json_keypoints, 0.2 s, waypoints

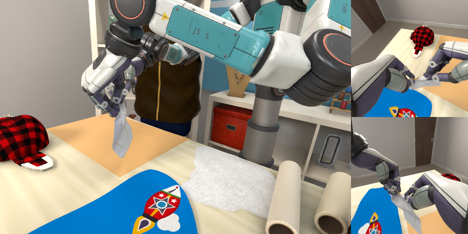R 541 219 989, -6 68 -73, 98 17 7, 0, tips 14 46 122, 21 53 120, 3 50 124, -13 48 120, -28 50 106. L 548 272 986, -24 -38 -89, -95 -7 29, 0, tips 16 -45 122, 22 -55 121, 5 -43 120, -12 -48 119, -27 -50 106. Camera 481 741 1122, -15 -93 -32, -99 14 6
{"right": {"points": [548.9, 137.1, 1076.4, 531.3, 217.2, 988.2, 551.0, 220.6, 989.6], "thumb": [14.2, 45.8, 121.6], "index": [21.1, 52.5, 120.4], "middle": [3.2, 49.8, 124.1], "ring": [-12.7, 47.6, 119.6], "little": [-28.1, 50.2, 106.2]}, "left": {"points": [577.0, 317.9, 1092.6, 538.2, 271.6, 988.5, 557.3, 273.0, 982.7], "thumb": [15.5, -45.2, 121.8], "index": [22.4, -55.3, 121.3], "middle": [4.6, -43.3, 120.4], "ring": [-12.1, -47.6, 119.5], "little": [-27.5, -49.6, 106.1]}}

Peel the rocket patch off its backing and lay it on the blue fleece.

{"right": {"points": [535.1, 135.4, 1076.7, 523.5, 215.9, 987.8, 543.2, 218.9, 990.2], "thumb": [23.3, 86.0, 90.9], "index": [19.3, 29.1, 108.6], "middle": [5.8, 33.9, 114.9], "ring": [-12.6, 48.3, 119.6], "little": [-28.0, 50.5, 106.3]}, "left": {"points": [582.4, 320.9, 1092.0, 545.6, 273.1, 987.8, 564.7, 275.1, 982.0], "thumb": [22.8, -85.5, 91.2], "index": [18.6, -29.1, 108.6], "middle": [5.1, -35.6, 115.3]}}
